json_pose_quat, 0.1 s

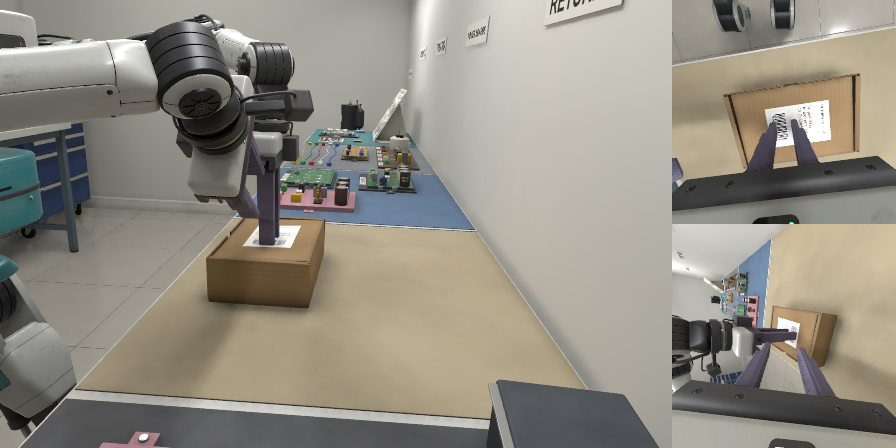R 549 -10 181, -8 82 -57, 6 -57 -82, 50. L 538 106 82, 0 2 -100, -9 100 2, 27. Base. Camera 762 -622 332, -15 94 -29, 98 17 4
{"right": {"position": [0.549, -0.010, 0.181], "rotation": [0.461, -0.886, -0.044, 0.023], "gripper": 0.050}, "left": {"position": [0.538, 0.106, 0.082], "rotation": [0.001, -0.047, 0.999, 0.012], "gripper": 0.027}, "base": [0.000, 0.000, 0.000]}

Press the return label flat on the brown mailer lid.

{"right": {"position": [0.549, -0.010, 0.180], "rotation": [0.462, -0.886, -0.043, 0.023]}, "left": {"position": [0.537, 0.106, 0.091], "rotation": [-0.002, -0.047, 0.999, 0.011]}}
